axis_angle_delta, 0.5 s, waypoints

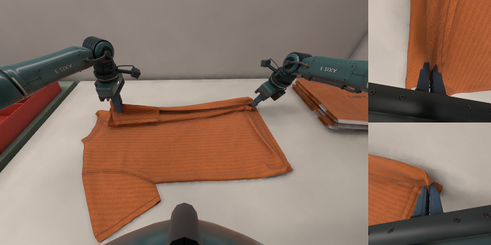R 660 -292 844, 31 24 -92, 61 -79 0, 4. L 584 236 874, 4 1 -100, -100 1 -4, 4. Base. Head 0 43. Camera 112 0 1243, 73 0 -68, 0 -100 0

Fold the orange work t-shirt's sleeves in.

right position: 1.4 0.0 2.0; rotation: 0.23 -0.37 -0.90 6.4; gripper: 0.3
left position: 2.7 0.2 4.4; rotation: -0.01 -1.00 0.05 5.5; gripper: 0.3
head: 0.0 -0.1
